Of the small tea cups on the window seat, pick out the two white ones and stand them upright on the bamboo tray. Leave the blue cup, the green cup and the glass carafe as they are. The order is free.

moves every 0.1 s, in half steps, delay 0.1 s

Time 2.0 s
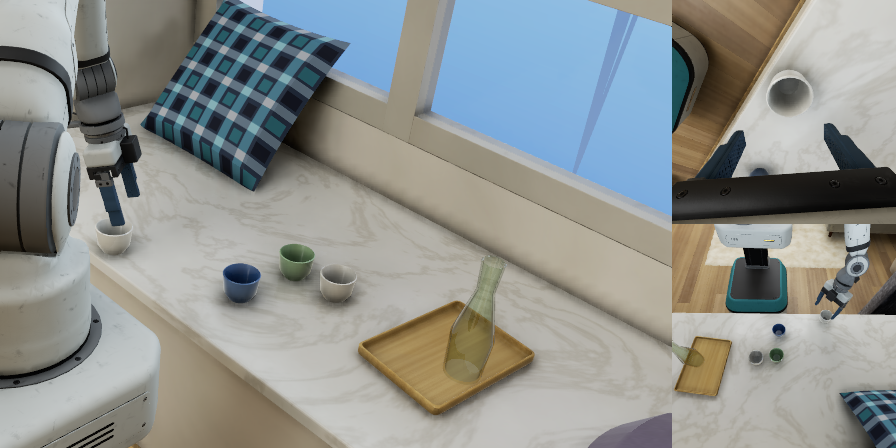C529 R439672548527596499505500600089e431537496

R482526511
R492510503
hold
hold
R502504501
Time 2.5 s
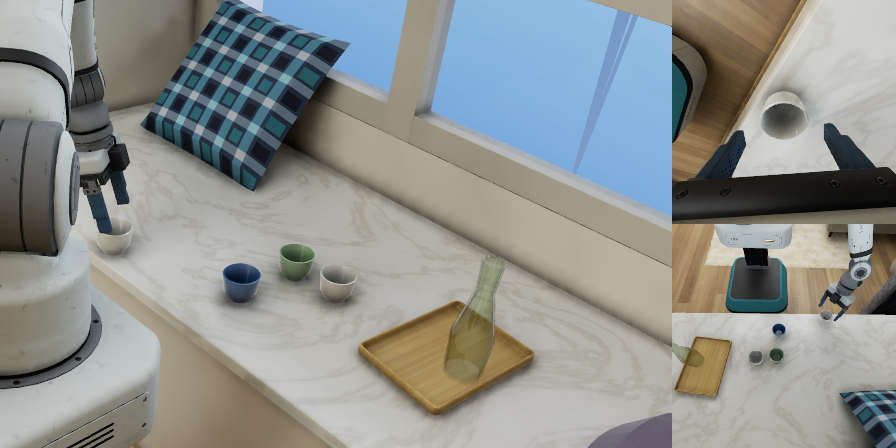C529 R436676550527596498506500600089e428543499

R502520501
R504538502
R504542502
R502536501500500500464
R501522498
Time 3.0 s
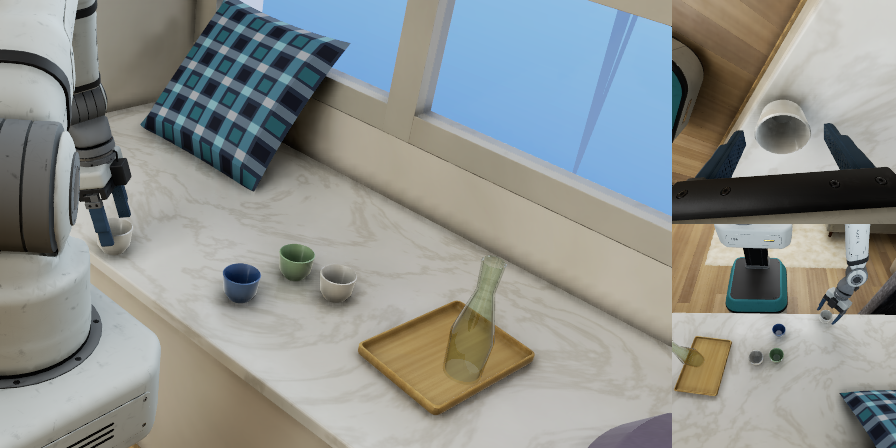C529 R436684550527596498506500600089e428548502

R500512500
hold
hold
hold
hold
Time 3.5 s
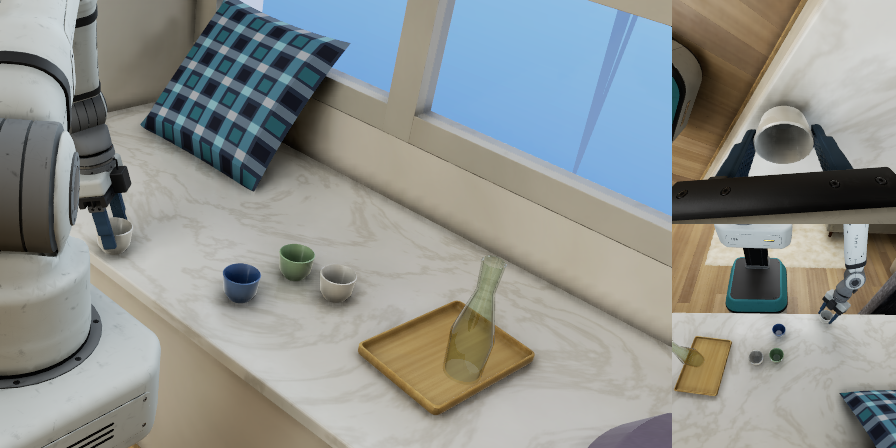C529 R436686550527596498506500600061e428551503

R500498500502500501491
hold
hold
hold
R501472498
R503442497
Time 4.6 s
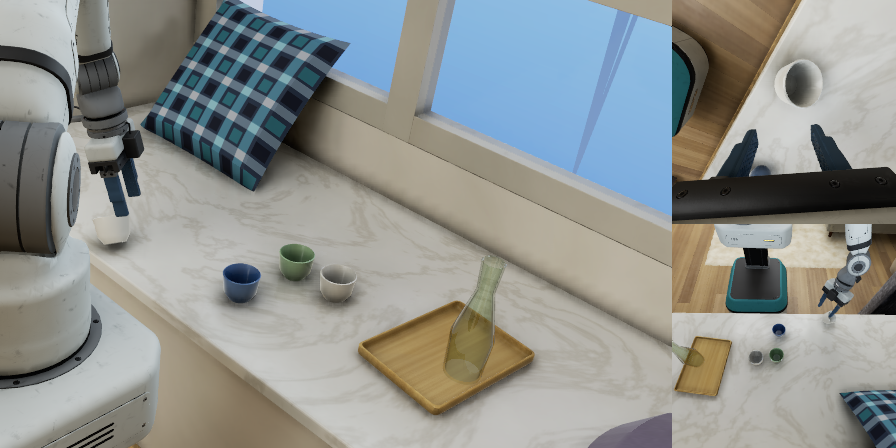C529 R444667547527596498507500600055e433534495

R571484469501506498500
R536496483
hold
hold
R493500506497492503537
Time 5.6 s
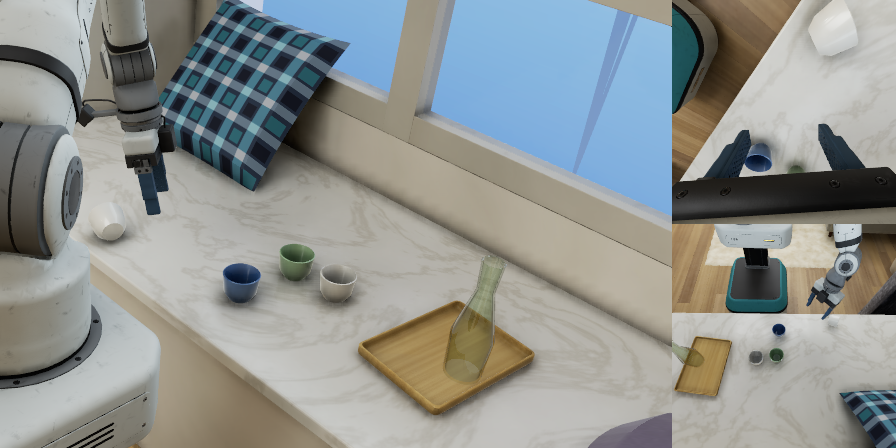C529 R454663544523597495494507600081e441530493

R483502512487468509500
R484502510487468509500
R484502510485470509500
R484504510485470509500
R484502510487468509500
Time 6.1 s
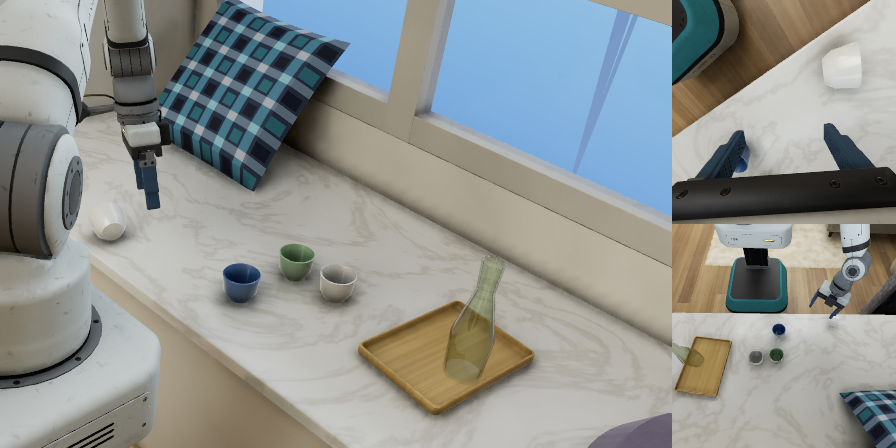C529 R449663547518598488464518591089e440534495

R484502510487468509500
R484504510485468509500
R484504510485468509500
R484502510487468509500
R486502511487468509500
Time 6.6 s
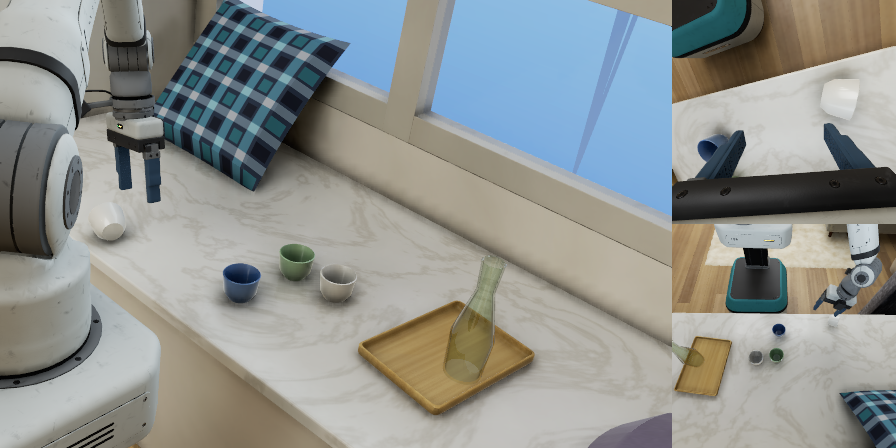C529 R445664550514597479437525573089e438540499

R486504511487468509500
R484504510485470509500
R485502509485470509500
R485504509487468509500
R484504510487468509500
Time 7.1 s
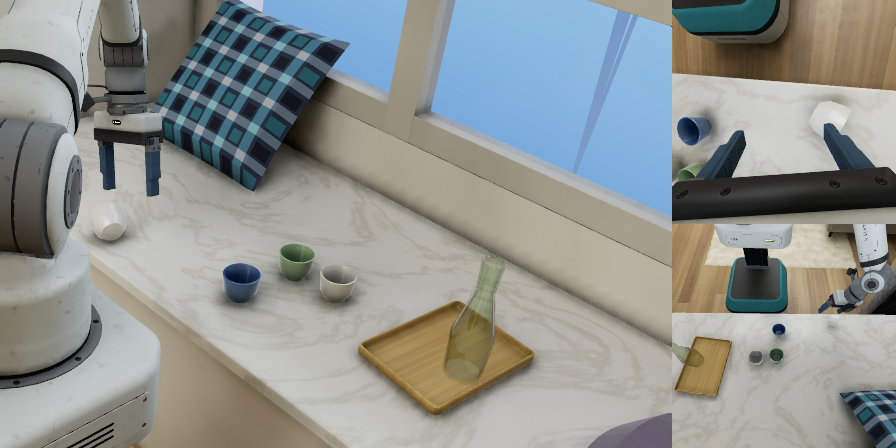C529 R441665553513595470416527548089e437547502

R484504510485468509500
R486504511485468509500
R487504509487468509500
R487506509487468509500
R487504509488468508500
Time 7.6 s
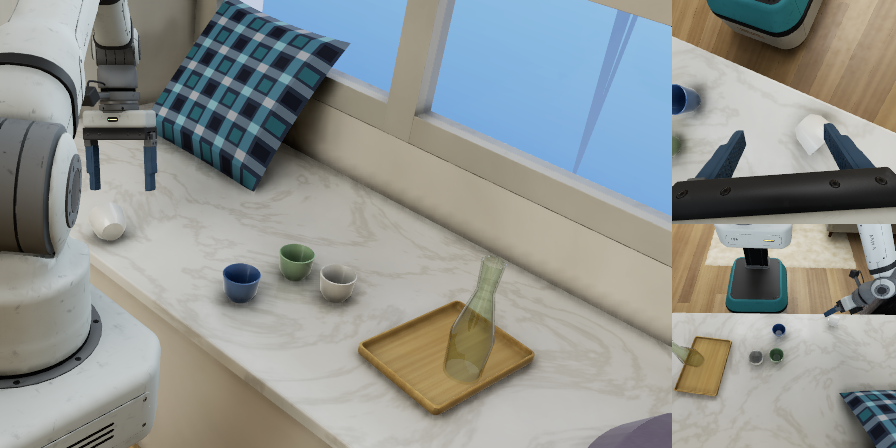C529 R437666556515591462404523516089e434555505

R487506509486470507500
R486506511485470509500
R487508509485468509500
R487508509487468509500
R487508509487468509500
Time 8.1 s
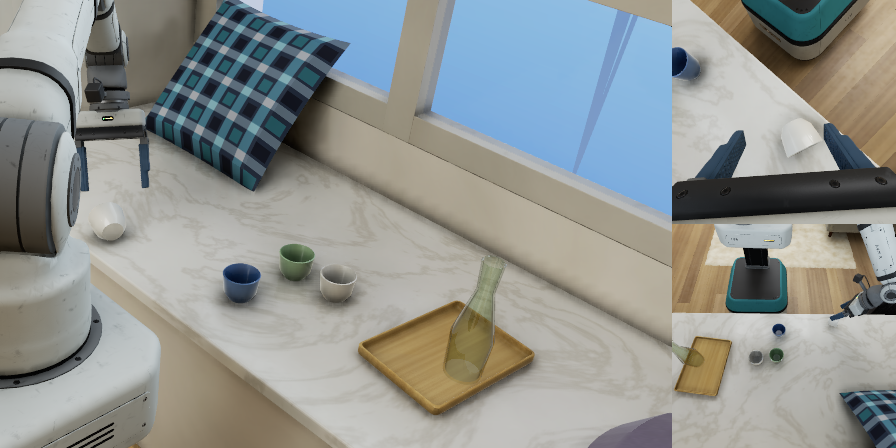C529 R433668559520587456402515485089e430565508

R487510509487468509500
R489514510488472508500
R492516507489476506500
R496518505491480505500
R497516501494484504500
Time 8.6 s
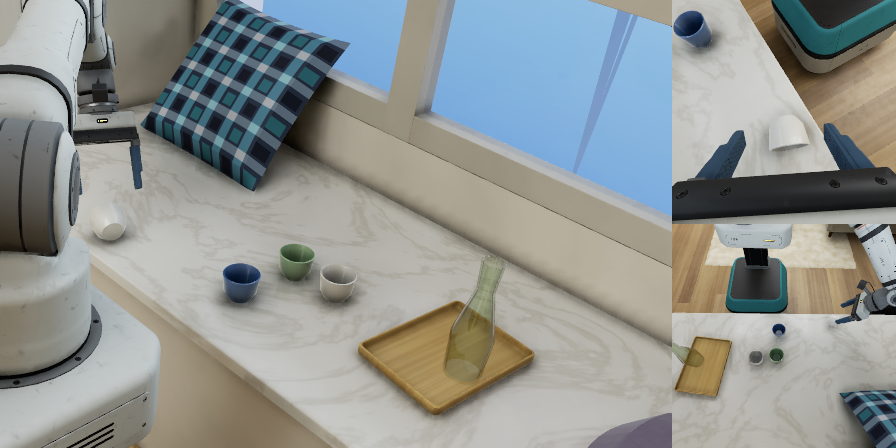C529 R430671561526584452410503457089e427577509

R498510499497490503500
hold
hold
hold
R503520503
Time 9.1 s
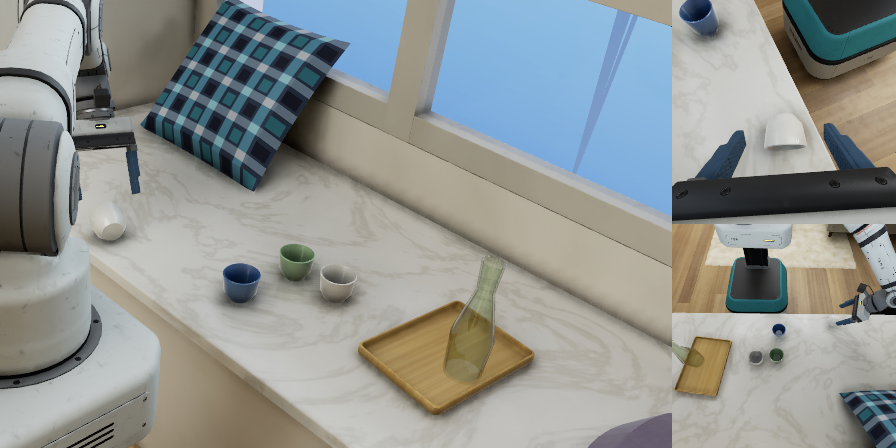C529 R430673561528583451413500450089e426580510

R504542506
R503554503
R500550500
R500540500
R500530500500500500461
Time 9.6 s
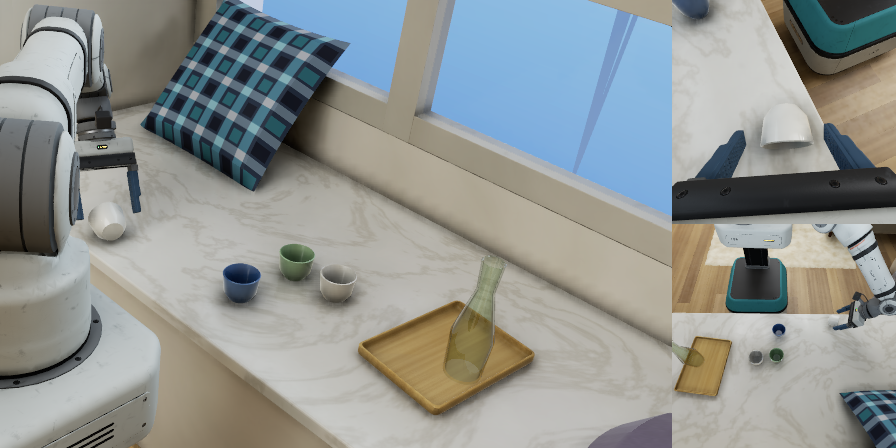C529 R430685562528583451413500450089e426591510

R500518500
R500510500
R499504502
hold
hold
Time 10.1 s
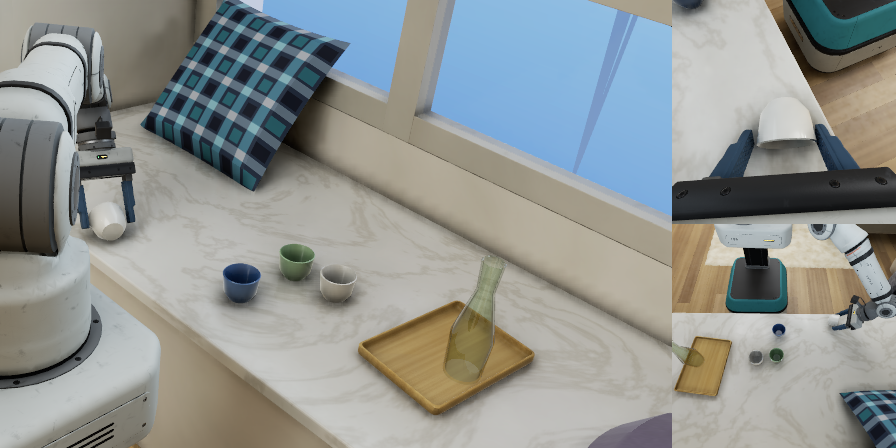C529 R430688562528583451413500450065e426597510

hold
hold
hold
R501470498
R503438497
R512410497503506497500
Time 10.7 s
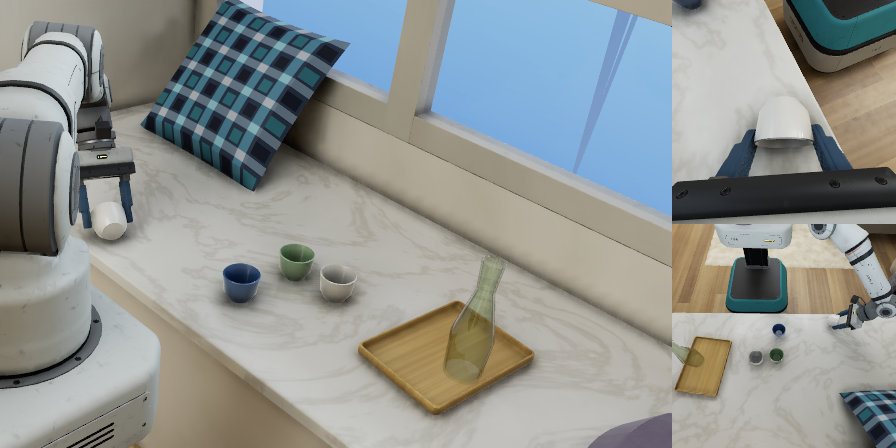C529 R430687562528583451413500450061e426594510

R525402494506512492500
R544406489510518487500
R560424483514524484500
R565448483516528483500
R562466484515528481500
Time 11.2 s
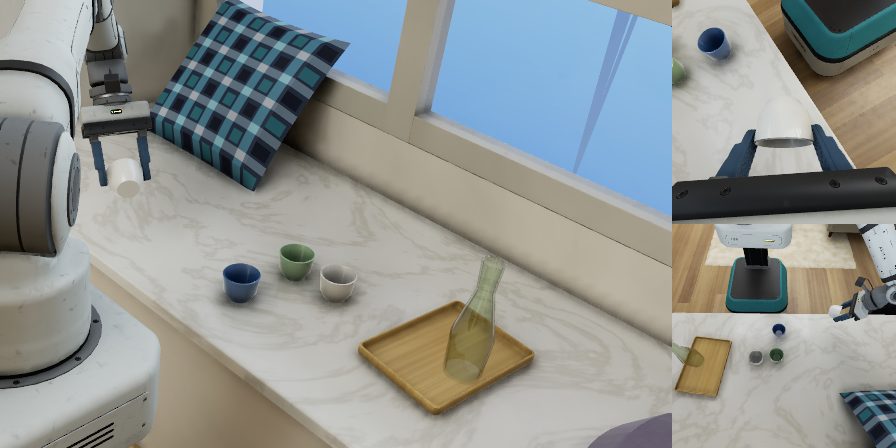C529 R439663560529584454408511463061e431565508

R562480484515528481500
R562486484517528481500
R562492484517528481500
R562496484515528481500
R562500484515528481500
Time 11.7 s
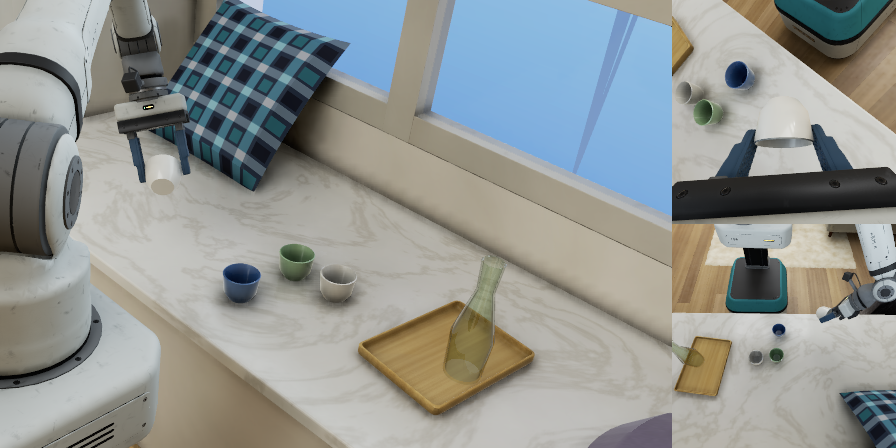C529 R456658555532586460406532491061e439552504

R562500484517528481500
R562502484517526481500
R564502485517526481500
R562502484517528481500
R563504483515528481500
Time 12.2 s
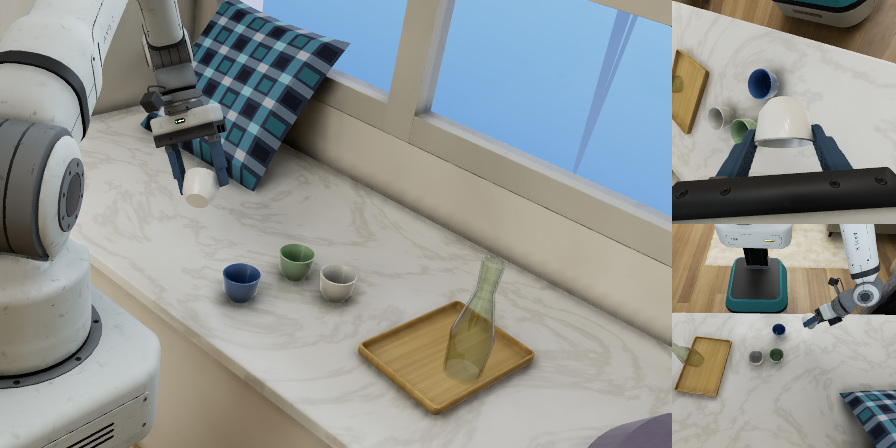C529 R474659551538586464414547521061e447547502

R562504484515528481500
R562502484517528481500
R562500484517528481500
R562500484517528481500
R562502484517528481500
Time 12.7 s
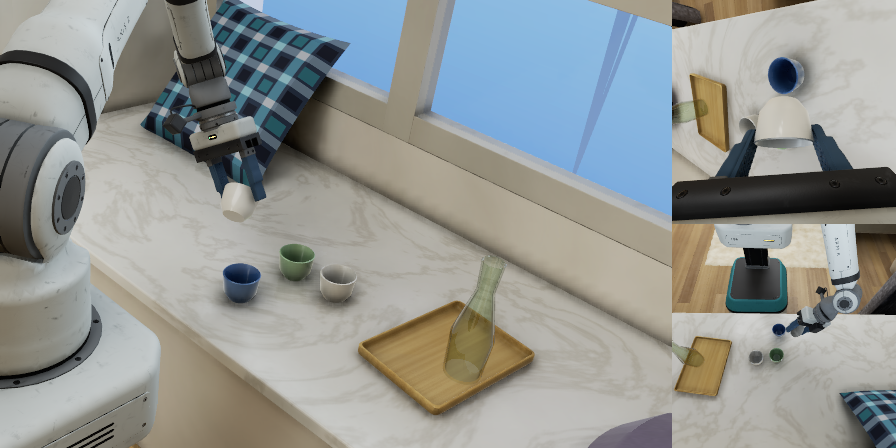C529 R491660547543584467433555550061e455545501

R561502482515528481500
R563502483515528481500
R562504484517526481500
R562502484517526481500
R561502482518528480500
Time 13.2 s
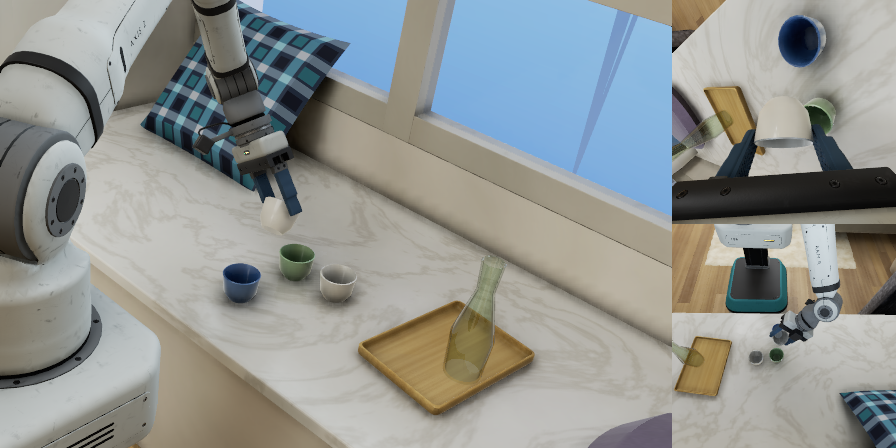C529 R508661542549581468459554573061e463545499

R561502482517528481500
R563502483515528481500
R562502484515528481500
R563502483517528481500
R563500483517528481500
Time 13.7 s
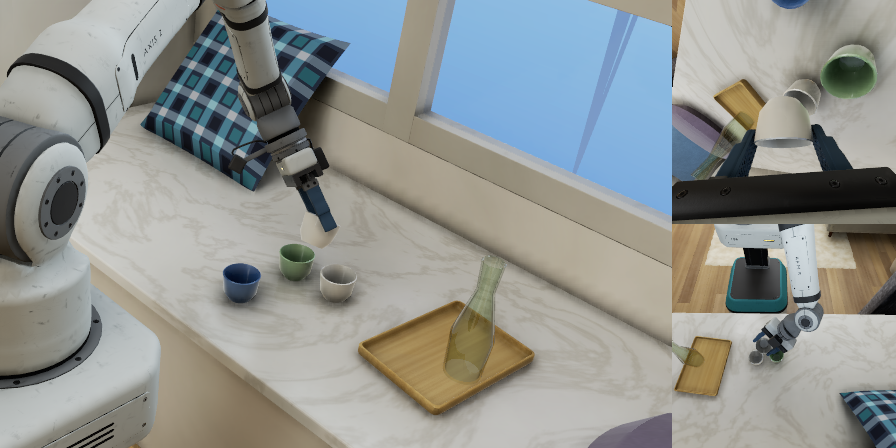C529 R525662537555576466490546588061e472548498

R560502483517528481500
R560502483515526481500
R561502482515526481500
R563502483517528481500
R563502483518528480500
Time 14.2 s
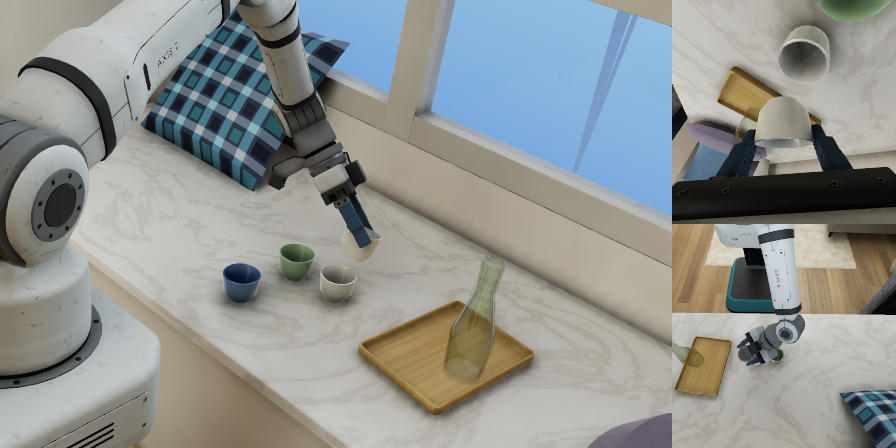C529 R542662533559572463521531593061e481552496

R563502483518528480500
R568502481517528481500
R579506477516526483500
R590510475515524482500
R598518474511520485500
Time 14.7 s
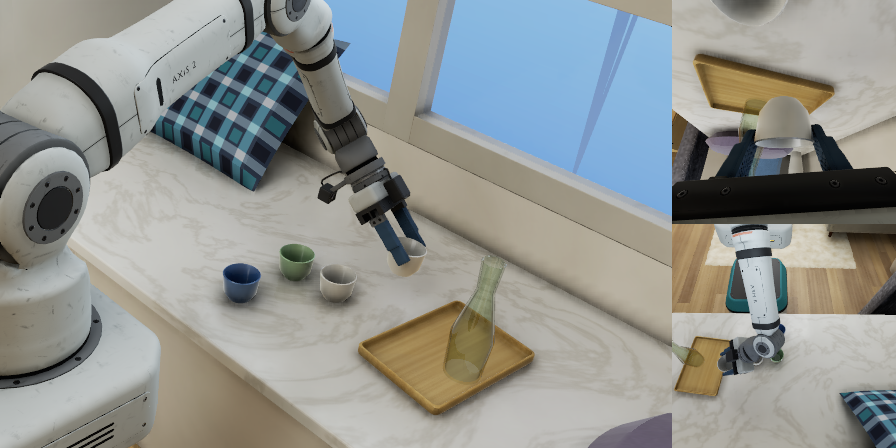C529 R560663527560568459549509587061e491559494

R598528474509514491500
R581540477504506495500
R558548484
R532550493501498498500
R512542497
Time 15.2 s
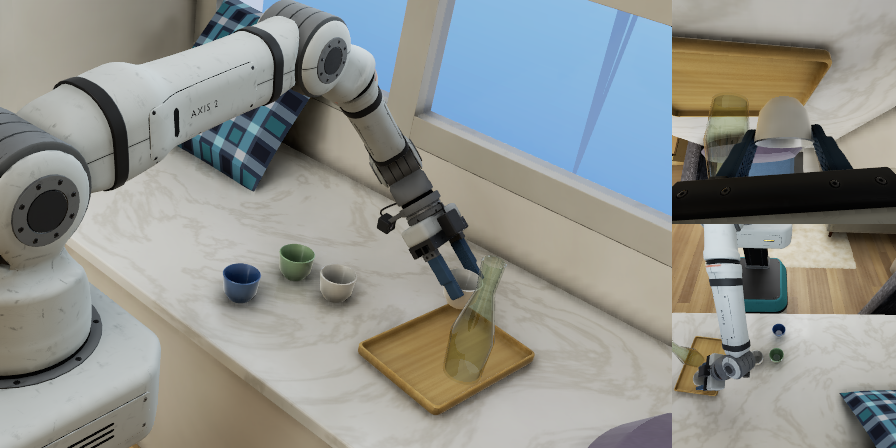C529 R583672521560566456559500581061e503575490

R500524500
hold
hold
hold
R499510502
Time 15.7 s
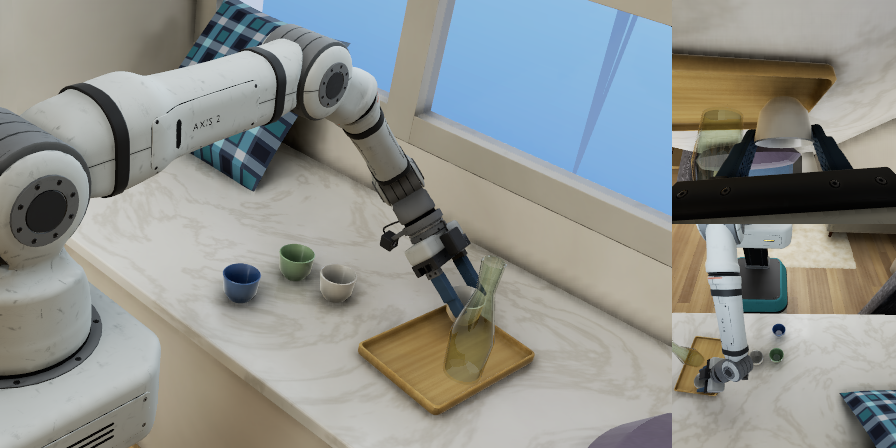C529 R585678521561566456559499581061e504581490

R499518502
R500522500
R500516500
R500514500
R500510500
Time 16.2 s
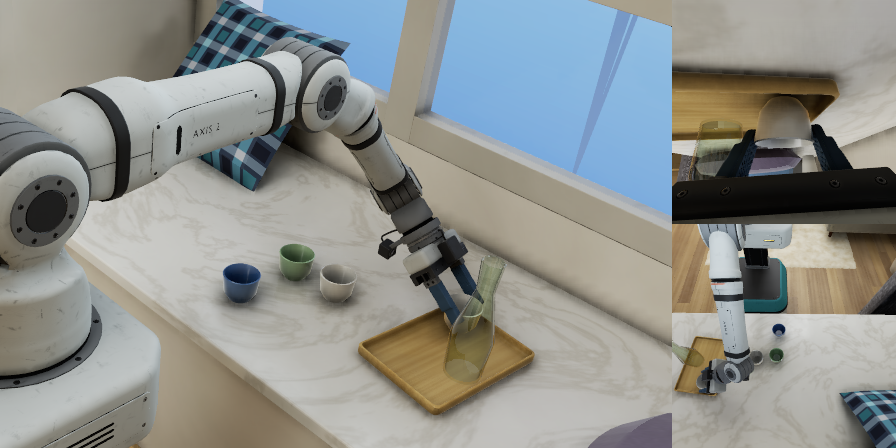C529 R585683521561566456559500581061e504585490

hold
hold
R500504500
R500502500502500501514
hold
hold
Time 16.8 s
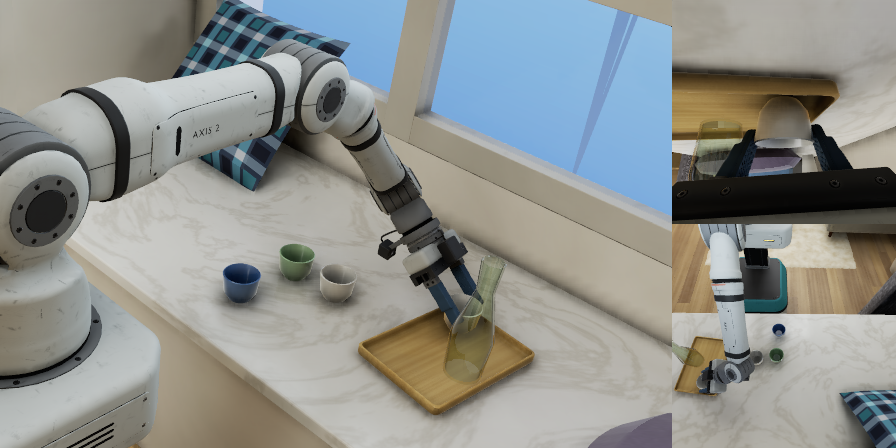C529 R585683521561566456559500581061e504585490

hold
hold
hold
R498494499
R496472500
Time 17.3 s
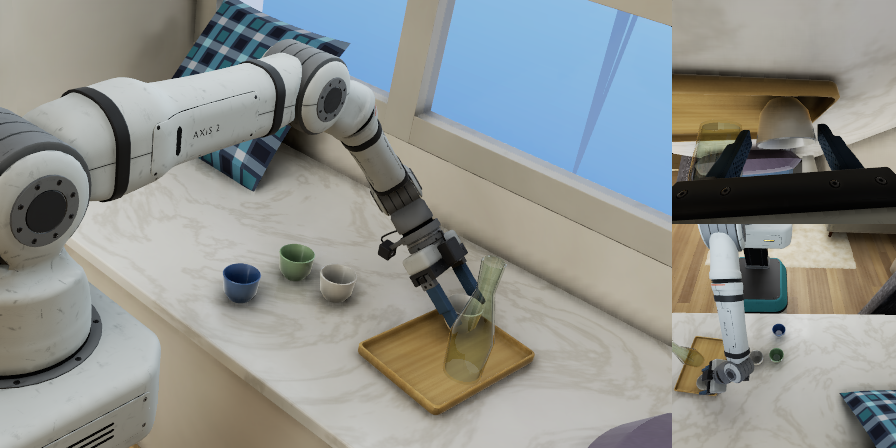C529 R585683521561566456559500581075e504585490

R489450504
R459446512504500506500
R426458519508500512500
R408470524513498519500
R405484525517498525514
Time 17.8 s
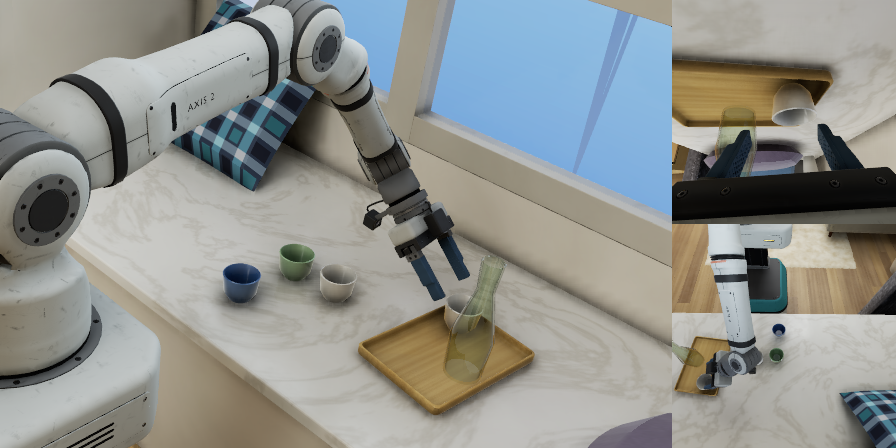C529 R573672524557571460558500581075e500571491

R405490525520498529500
R402494526521498531500
R402498528521498531500
R404502527519498531500
R411508526518498528500
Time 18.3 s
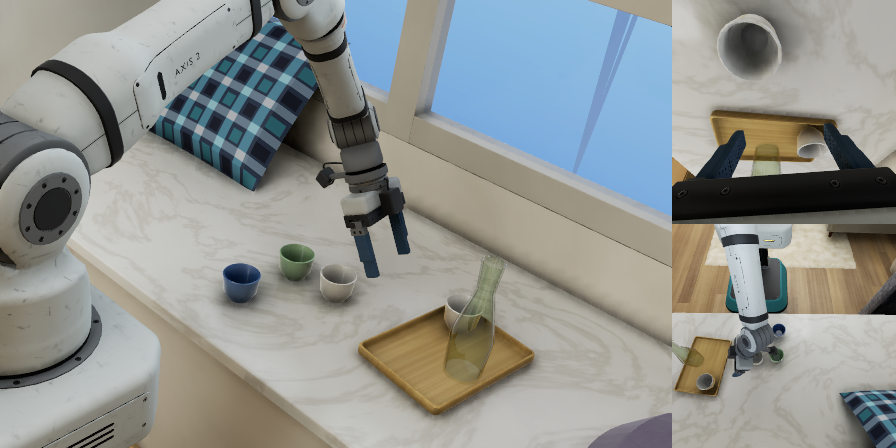C529 R547670531537590476556499583089e492552490

R424516522516498523500
R444526516510498516500
R467532509505500509500
R486524502
hold
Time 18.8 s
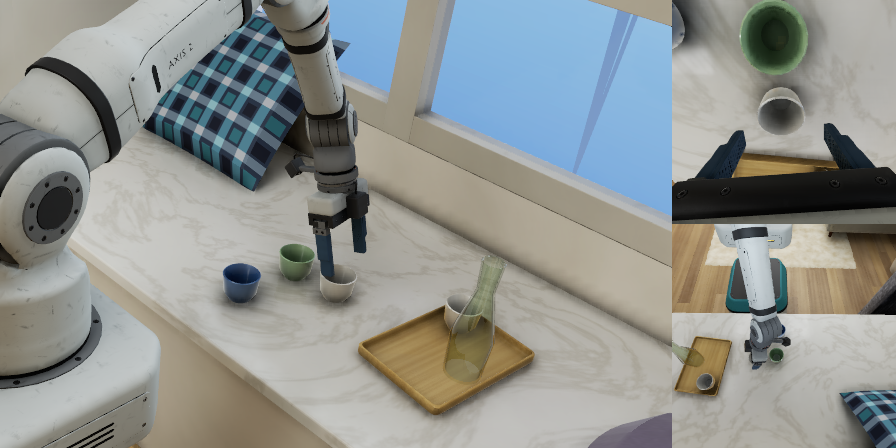C529 R532676535523596485555500583089e488549491

hold
hold
R500520500
R499540502
R499546502
R500536500502500501464
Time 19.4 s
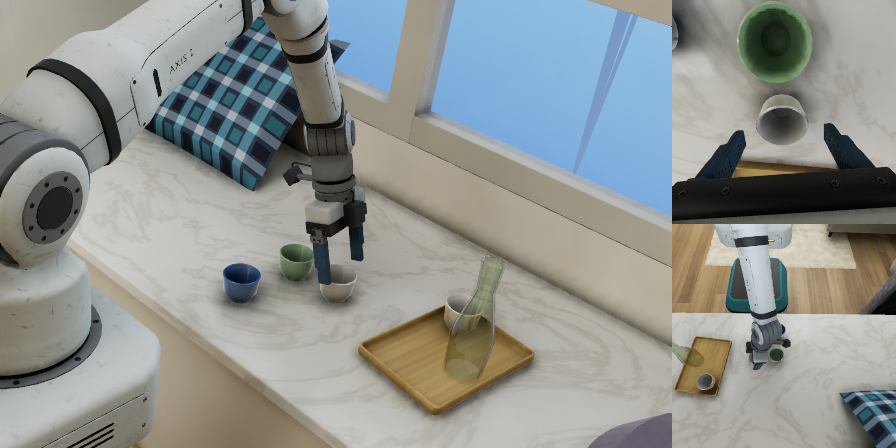C529 R532681536523596485555500583089e488553493

R498522499
R500512500
hold
hold
hold
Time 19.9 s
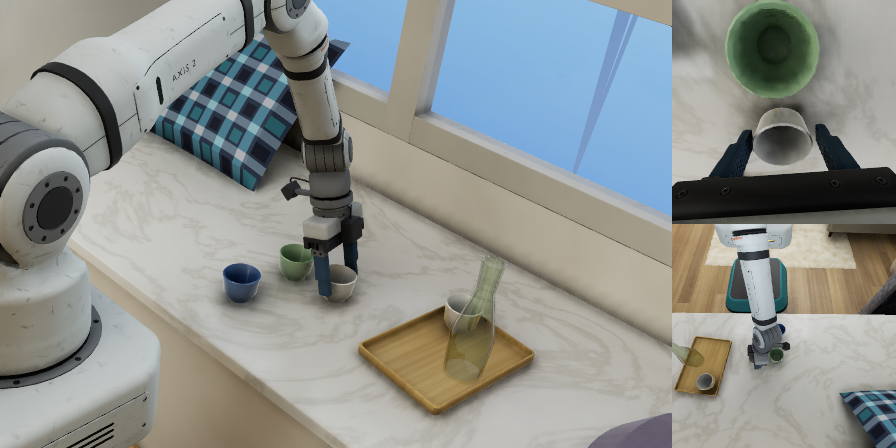C529 R532687536523596486555499583066e489557494

hold
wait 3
R502474496
R507450490
R524444467
R542454442
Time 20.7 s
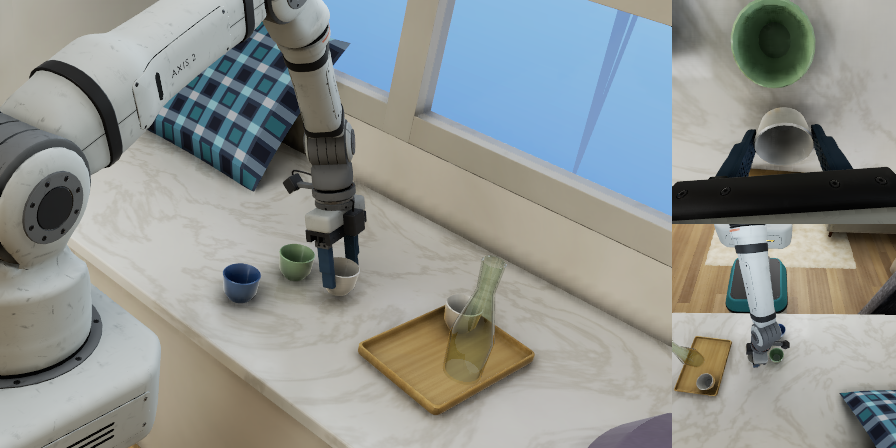C529 R532681535523596486555499583061e489553492

R553468427
R555480422498500499500
R559494419
R559502419
R557508423
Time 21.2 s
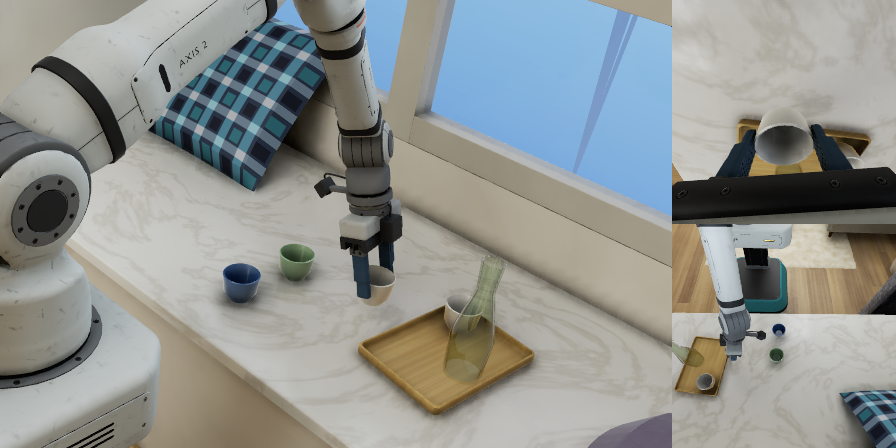C529 R546674516523596485555499583061e498543481

R550516428
R541528444
R528536462
R513536482
R503532493
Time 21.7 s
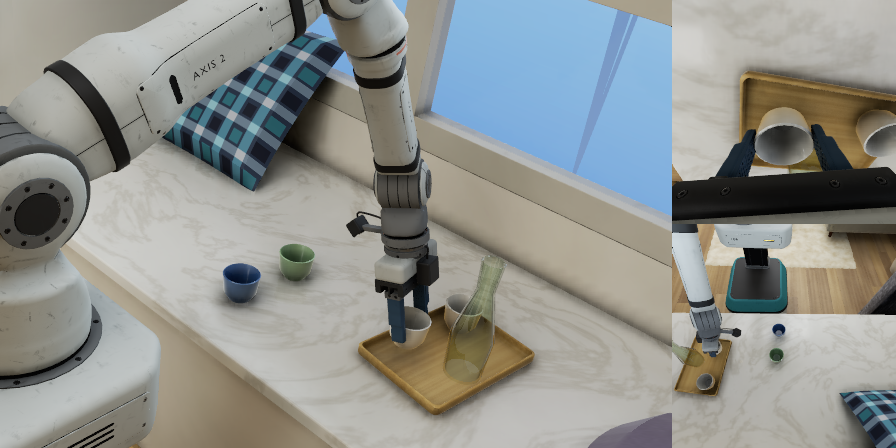C529 R558680499523596485555500583061e508545473

R500524500
R499516502
R499506502
hold
hold
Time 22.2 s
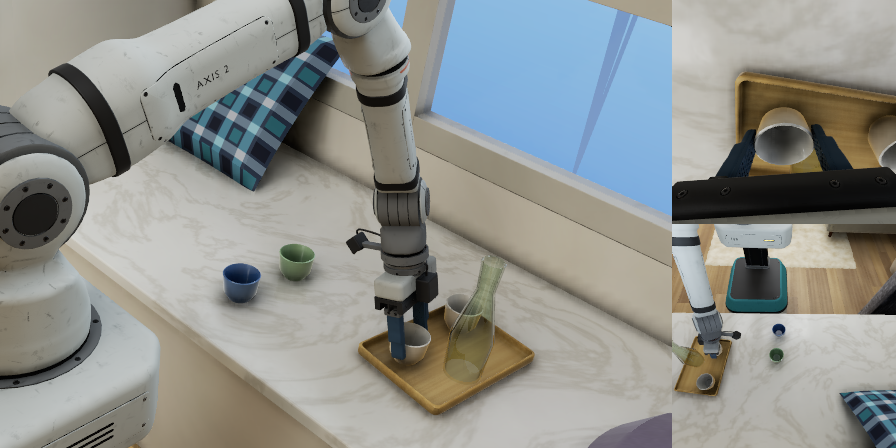C529 R559685498523596485555500583061e510549474

R500502500
R500500500500498500514
hold
R500500500500500500500
hold
R500494500
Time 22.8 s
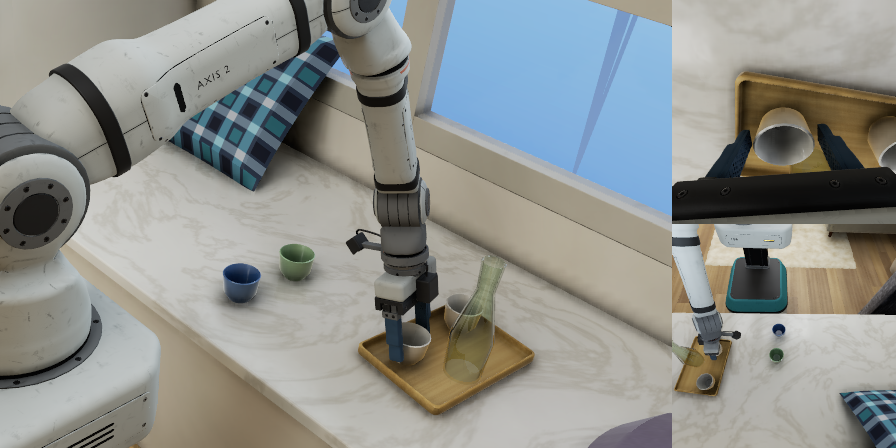C529 R559685498523596485555499584075e510549474

R498474499
R497448501
R492422507
R483410512
R476412518
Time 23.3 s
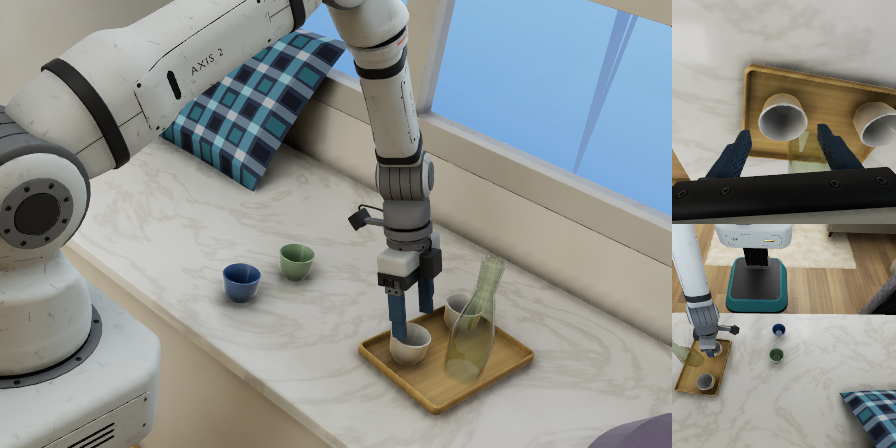C529 R558673499523596486555499584075e507541472

R473422521
R475438521
R478456519
R488476512
R496492505
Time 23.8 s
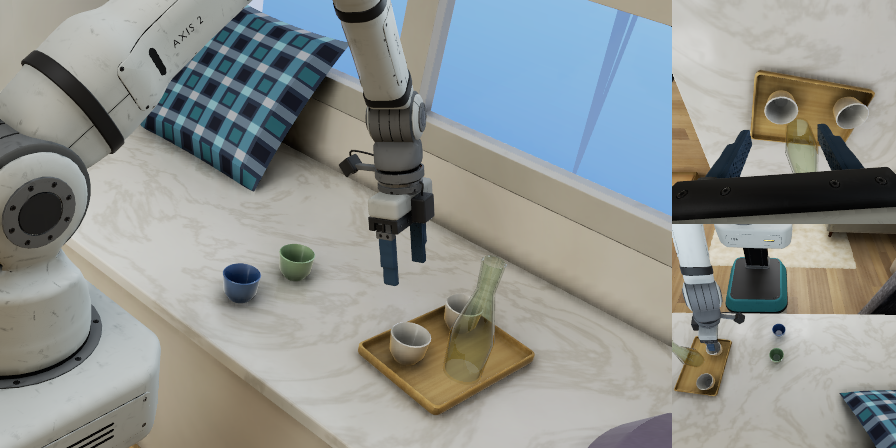C529 R551656504523596486555499584075e497528470

hold
hold
hold
hold
hold
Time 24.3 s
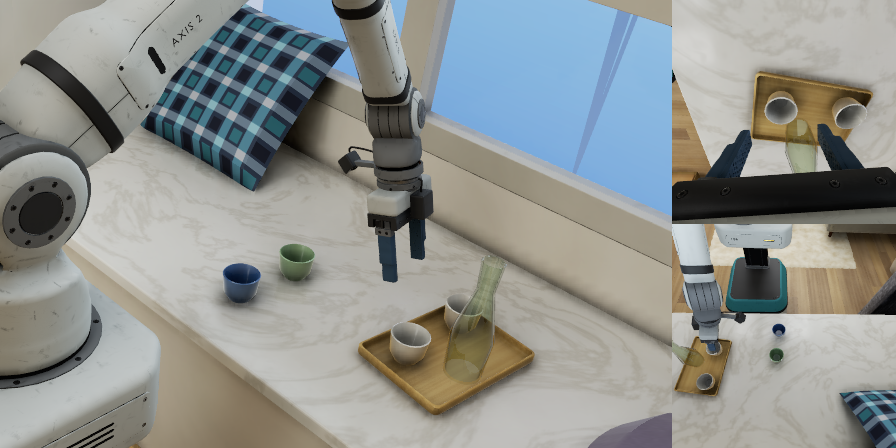C529 R551655505523596485555499584075e497528470

hold
hold
hold
hold
hold
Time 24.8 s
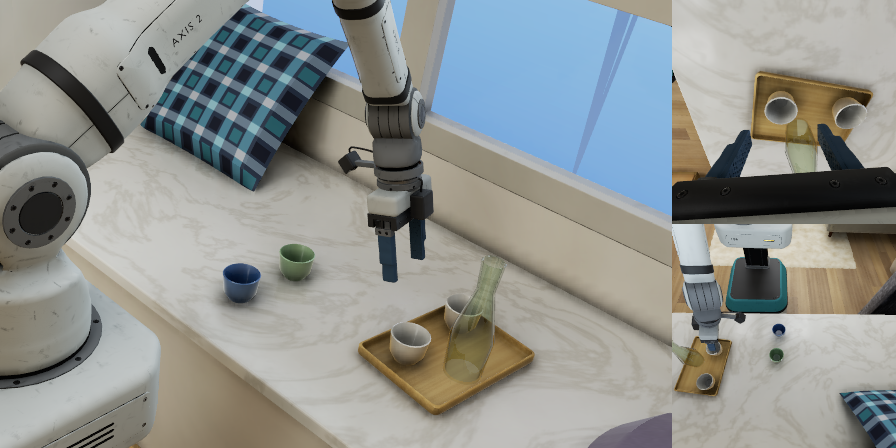C529 R551655505523596485555499584075e497528470

done
